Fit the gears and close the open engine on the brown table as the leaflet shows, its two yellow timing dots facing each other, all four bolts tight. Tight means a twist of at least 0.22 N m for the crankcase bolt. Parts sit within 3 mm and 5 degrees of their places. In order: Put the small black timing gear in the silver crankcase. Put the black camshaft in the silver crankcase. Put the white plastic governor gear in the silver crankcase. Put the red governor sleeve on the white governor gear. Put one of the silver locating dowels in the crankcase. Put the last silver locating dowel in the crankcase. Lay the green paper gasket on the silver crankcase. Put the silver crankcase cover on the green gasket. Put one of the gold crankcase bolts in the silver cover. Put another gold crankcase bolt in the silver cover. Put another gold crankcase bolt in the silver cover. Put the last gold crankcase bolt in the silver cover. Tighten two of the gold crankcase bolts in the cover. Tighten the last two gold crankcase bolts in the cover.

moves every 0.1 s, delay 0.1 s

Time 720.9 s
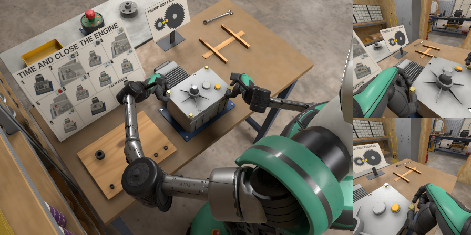C560 R552730415448582524543500590011t518529606i517566608m507544574r490540566l478539560e648710379 L496731409557582504508500400011t518472606i517434608m506457574r490459566l479461560e489673305

R501499502500482501500e524489517 L501500499501487500500
R501500501500483501500
R501500500499483500500
R500499501499483500500
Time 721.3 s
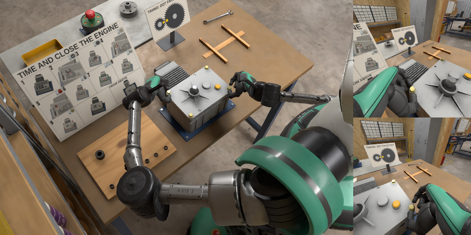C560 R552730415444582509516500599011t518529606i517566608m507544574r490540566l478539560e660705387 L497731409556582514523501403011t518472606i517434608m506457574r490459566l479461560e487671298

R500499501500488500500
R501499500500494500500
hold
R500500500
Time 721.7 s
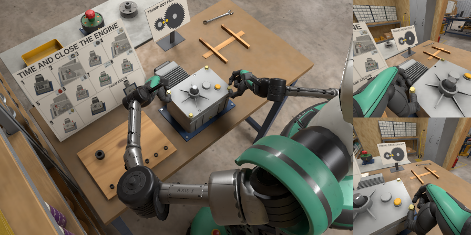C560 R552730415443582502505500600011t518529606i517566608m507544574r490540566l478539560e664703390 L496731409556582513523501403011t518472606i517434608m506457574r490459566l479461560e487671298

hold
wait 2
L500499500500501500500
R499500500 L499499500
L499499500500501499500
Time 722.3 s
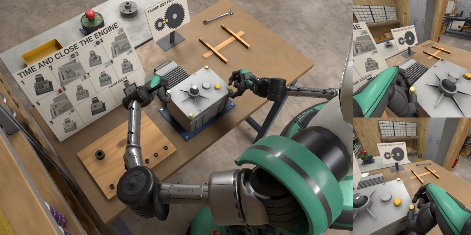C560 R552730415443582503505501600011t518529606i517566608m507544574r490540566l478539560e663703390 L496731409556582513522501402011t518472606i517434608m506457574r490459566l479461560e487671298

hold
hold
hold
Rt500504500i501495500 Lt500495500i501505500
hold
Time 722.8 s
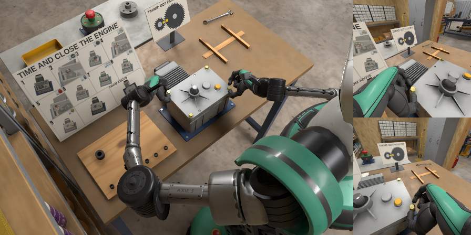C560 R552730415443582503505501600011t518529607i517565608m507544574r490540566l478539560e663703390 L496731409556582513521500402011t518472606i517434608m506457574r490459566l479461560e487671299

Rt500504500i501495500 Li501505500
Ri500495500 Li501505500
Rt500502500i500495500 Lt500499500i500505500
Rt500502500i500499500 Lt500498500i499500500
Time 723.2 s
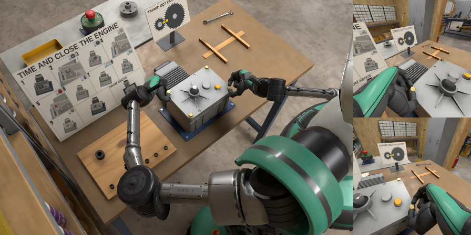C560 R552730415443582503505501600004t518533607i518560608m507544574r490540566l478539560e663703390 L496731409556582513521500402003t518467606i519440608m506457574r490459566l479461560e487671299

Rt500500499i500499499
Rt501505496i502492495m500500499r500500499l501500499 Lt500495497i501507496m500500499r500500499l500500499
Rt501512493i503485491m500500497r500500497l501500497 Lt501488493i503515492m500500497r500500497l501500497
Rt502517491i504481488 Lt502484490i504519488
Rm500500497r500500497l501500497 Lm500500497r500500497l501499497
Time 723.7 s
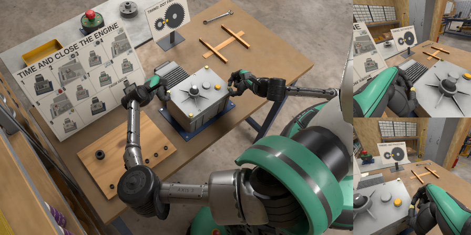C560 R552730415443582503505501600002t518534606i519558608m507544572r490540564l479539558e663703390 L496731409556582513521500402001t518466606i518442608m507457572r490459564l479461558e487671299

Rt502518490i504481487m500500497r500500497l501500497 Lt502482490i504519488m500500497r500500497l501500497
Rm500500497 Lt501486492i503516490m500500497r500500497l500500498
Rm500500497r500500497l500500498 Lt501490494i503513493m500500497r500500497l500500498
Lt501488493i503514491m500500497r500500497l500500498
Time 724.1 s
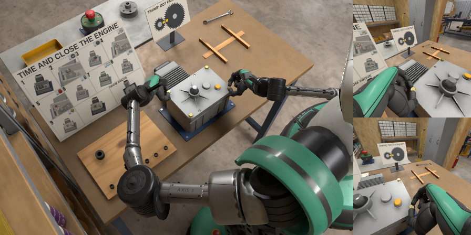C560 R552730415443582503505501600001t518534606i518558609m507544568r490540560l479539554e663703390 L496730409556582513521500402001t518466606i518442608m507457568r490460560l479461554e487671299

Rm500500497r500501497l500500498 Lt502485491i504517489m500500497l500499498
Lt502483490i504518488m500500497r500499498
Rm500500497l500501498 Lt502482489i504519487l500499499
Lm500499498l500499499
Rm500501498r500501499l500501499 Lr499499499
hold
hold
Rr499501499l500501500 Lm500499499r500499499l500499499
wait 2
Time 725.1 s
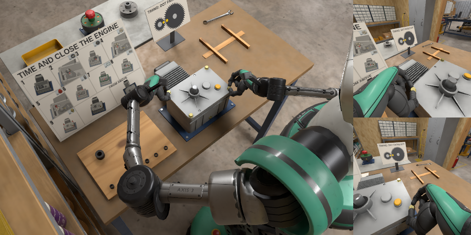C560 R552730415443582503505501600002t518534606i518558609m507545562r490542556l478541551e663703390 L496731409556582513521500402002t518466606i519442608m507455562r490458556l478458551e487671299

R500502499 L500502499
R500504499 L500505499
R500507499 L500507499
R500509499500500500500 L500509499
R500510499 L500510499
